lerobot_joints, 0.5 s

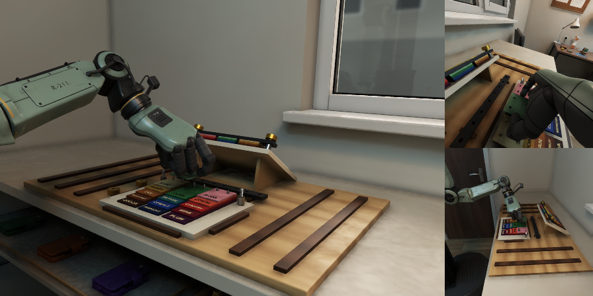R joints 12 2 105 -39 -89 97, 521 -233 70, 36 -12 -93, -31 -95 0, 29, tips 22 23 130, 22 89 131, 8 53 78, -14 50 69. Torso joints 700. Camera -167 -533 277, 93 31 -20, 32 -95 3
{"j1.pos": 12.4, "j2.pos": 2.0, "j3.pos": 105.2, "j4.pos": -39.1, "j5.pos": -89.4, "j6.pos": 96.9, "grip.pos": 25, "thumb_x.pos": 22.4, "thumb_y.pos": 23.2, "thumb_z.pos": 129.7, "index_x.pos": 22.3, "index_y.pos": 89.2, "index_z.pos": 131.1, "middle_x.pos": 8.0, "middle_y.pos": 52.9, "middle_z.pos": 78.1, "ring_x.pos": -13.8, "ring_y.pos": 50.4, "ring_z.pos": 69.2, "t1.pos": 700.3}

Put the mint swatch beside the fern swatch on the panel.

{"j1.pos": 14.4, "j2.pos": 1.6, "j3.pos": 105.1, "j4.pos": -38.9, "j5.pos": -87.7, "j6.pos": 95.9, "grip.pos": 11, "thumb_x.pos": 22.2, "thumb_y.pos": 26.8, "thumb_z.pos": 128.4, "index_x.pos": 22.9, "index_y.pos": 84.6, "index_z.pos": 129.8, "middle_x.pos": 8.0, "middle_y.pos": 53.0, "middle_z.pos": 78.0, "ring_x.pos": -13.8, "ring_y.pos": 50.4, "ring_z.pos": 69.2, "t1.pos": 700.3}
